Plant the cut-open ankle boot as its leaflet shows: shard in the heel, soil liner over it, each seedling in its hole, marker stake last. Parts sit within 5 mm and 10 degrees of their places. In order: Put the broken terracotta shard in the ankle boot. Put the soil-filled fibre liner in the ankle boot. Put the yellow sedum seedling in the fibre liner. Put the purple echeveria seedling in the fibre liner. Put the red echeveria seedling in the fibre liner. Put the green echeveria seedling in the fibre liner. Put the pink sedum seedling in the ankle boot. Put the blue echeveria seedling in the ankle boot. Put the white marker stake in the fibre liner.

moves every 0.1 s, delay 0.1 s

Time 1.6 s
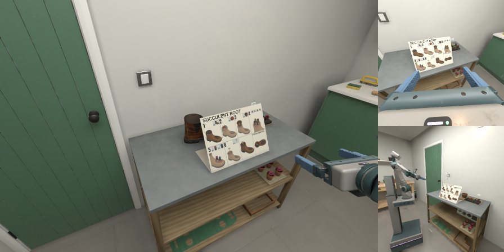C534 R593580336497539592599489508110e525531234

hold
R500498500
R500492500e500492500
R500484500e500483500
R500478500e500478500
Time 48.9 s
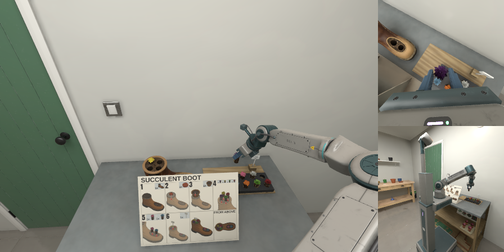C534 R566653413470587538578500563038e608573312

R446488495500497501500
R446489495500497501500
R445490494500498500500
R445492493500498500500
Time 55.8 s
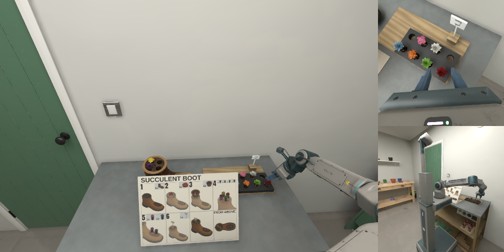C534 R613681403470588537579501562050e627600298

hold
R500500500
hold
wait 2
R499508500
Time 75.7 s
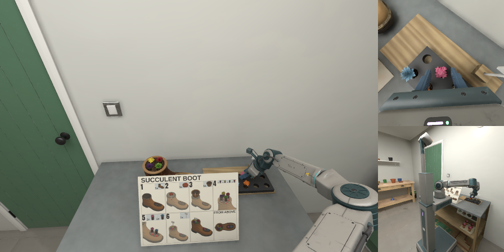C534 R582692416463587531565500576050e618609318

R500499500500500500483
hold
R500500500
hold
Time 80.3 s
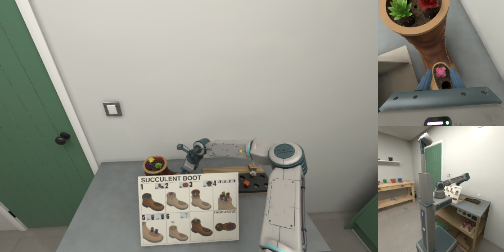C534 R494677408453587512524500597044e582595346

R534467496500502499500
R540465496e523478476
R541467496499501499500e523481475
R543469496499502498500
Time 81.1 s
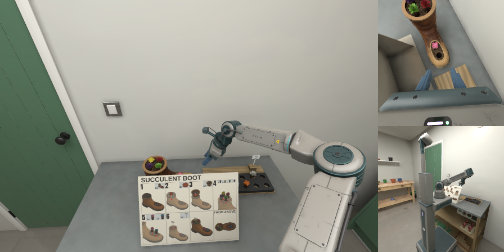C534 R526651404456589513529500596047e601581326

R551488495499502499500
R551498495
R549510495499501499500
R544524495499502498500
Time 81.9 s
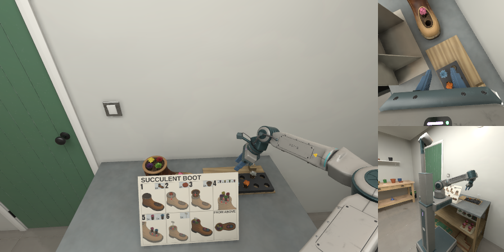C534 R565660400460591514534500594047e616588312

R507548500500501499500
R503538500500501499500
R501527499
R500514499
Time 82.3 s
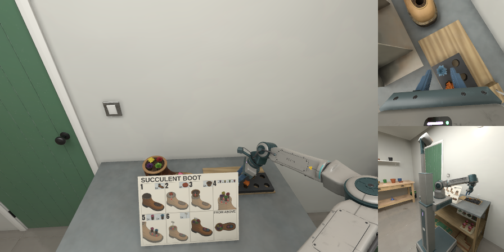C534 R568680400461591514535500594047e618598314

hold
hold
hold
hold
R500508501
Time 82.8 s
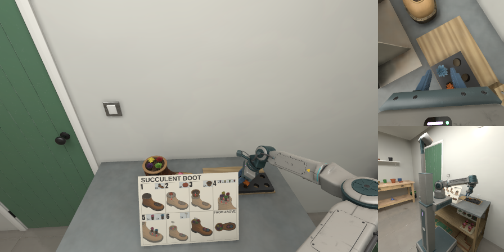C534 R568683400462591514535500594047e619599314

R500517501
R500521501
R500518500
R500510500
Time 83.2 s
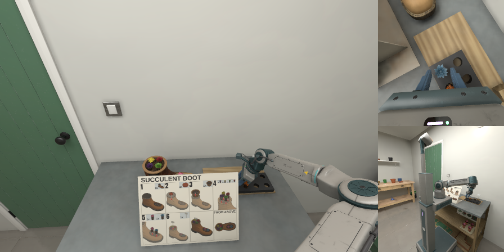C534 R568689400462591514535500594047e619603316

R500504500
hold
R500500500500500500485
hold
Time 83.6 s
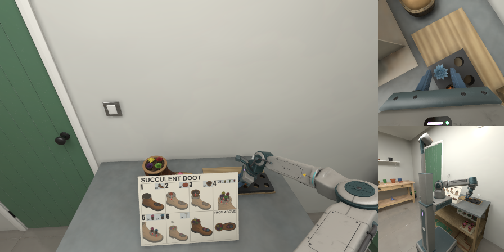C534 R568692400462591514535500594047e619605316

hold
hold
R500498500
R500489500
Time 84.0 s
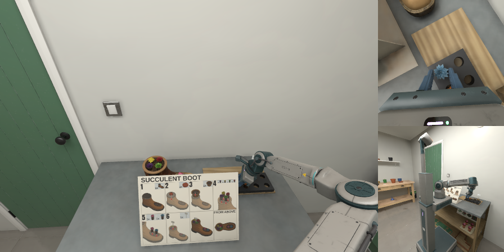C534 R568692400462591514535500594037e619605316

R500478500
R498464500500499500500
R494453500500497500500
R486450501500496500500
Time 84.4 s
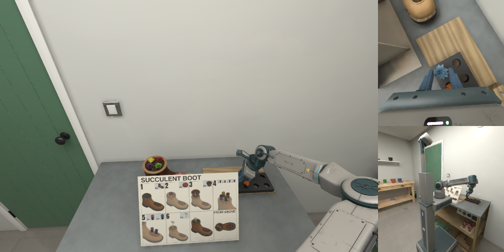C534 R568680401462591514534500594037e618599315

R477453502500496500500
R466460504500496500500
R457469505500495500500
R450480506500495500500
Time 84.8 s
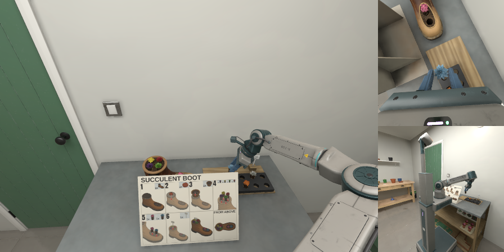C534 R556661402461591512528500596037e614589316

R448490506500495500500
R446499506500496501500
R447505506500496501500
R448511506500496500500
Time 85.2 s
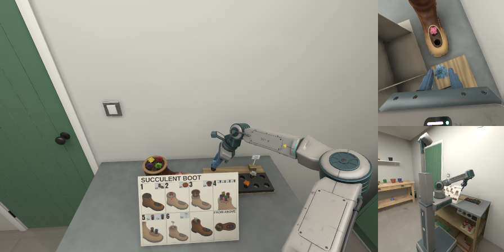C534 R533658404460591509522500598037e604585326

R452515505500496500500
R464516503
R478514502501499500500
R490509501
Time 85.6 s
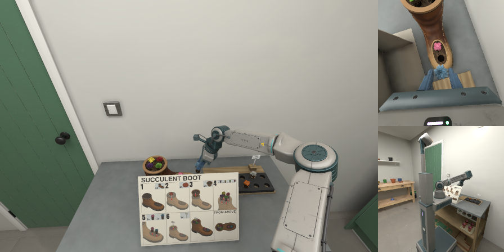C534 R515664406460591507517500599037e594588336

hold
hold
hold
hold
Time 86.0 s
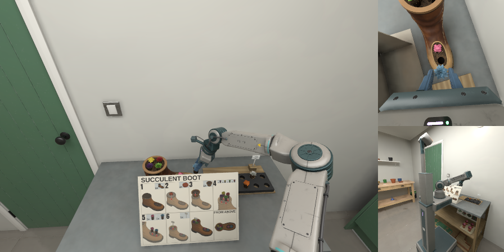C534 R513666406460591507517500599037e592589338

R490502502
R481507504
R477519504
R480529504
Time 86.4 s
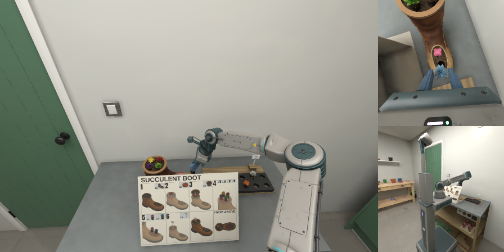C534 R509667407460591507517500599037e589590340

R488528502
R496523501
R500518500
R501517500
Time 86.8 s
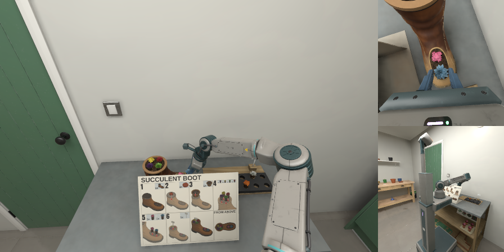C534 R504679408460591507517500599037e585596345

R500516500
R500514499500500500510
R500509499500500500506
R500502500
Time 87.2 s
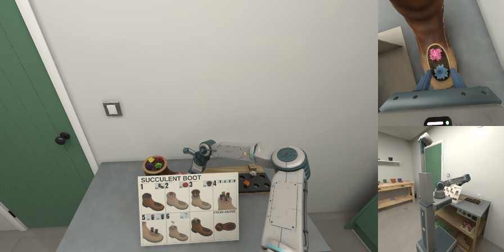C534 R504686408460591507517500599047e585600346

R500489500
R501478501
R508470503500503500500
R517467505500508500500
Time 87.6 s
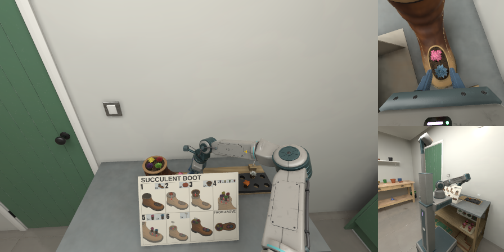C534 R504680408460591507517500599043e585598345

R529471509500513500500
R538478512500517501500
R543484514501519501500
R545488514501519500505
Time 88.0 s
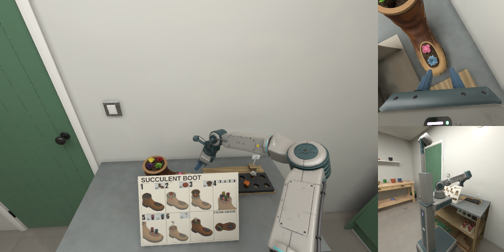C534 R518669413461591516538500593043e591589339

R546491514501519500500
R547493514500520501503
R547495514500520501500
R547496514501519500503
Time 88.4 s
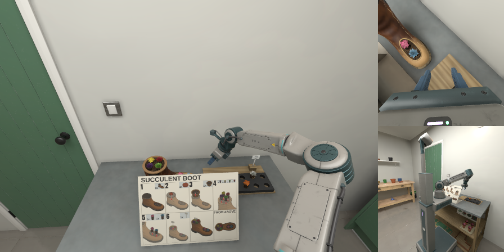C534 R538665419467590527563500578052e597583331

R547498514501519500500
R547499514501519500504
R547500514501519500500
R547500514501519500500
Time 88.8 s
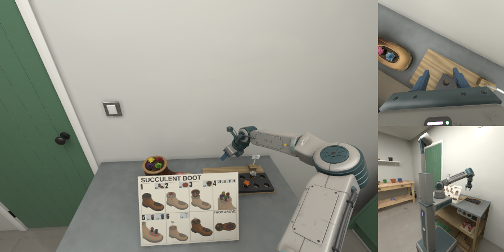C534 R558664425475590536582500557059e600581327

R547500513501519500500
R548501513501520500500
R548503513500520500500e498499502
R547504513500519500500
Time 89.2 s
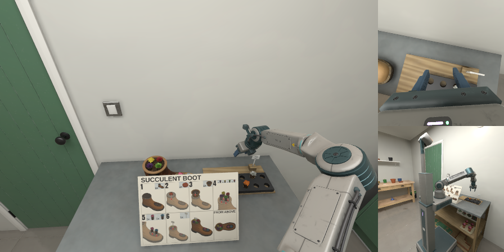C534 R579665431486589543595500530059e602580325

R547505513501517500500
R544507512501515500500
R536508509501509500500
R524508507
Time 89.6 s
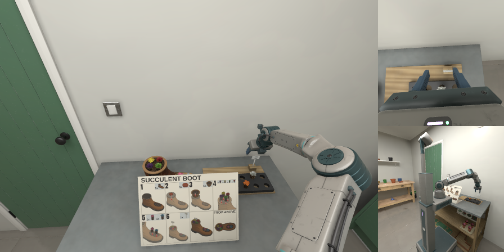C534 R597667436496589545600501509059e602584327

R513505503
R504502501
hold
hold
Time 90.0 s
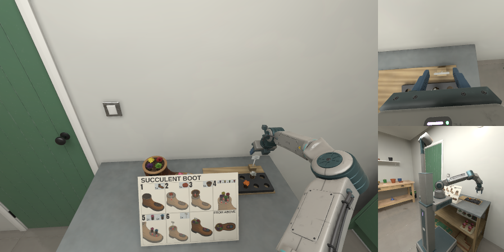C534 R604669437497589546600500506059e604588328

hold
R500505499500501500500
R500512499
R499517499
R499517500
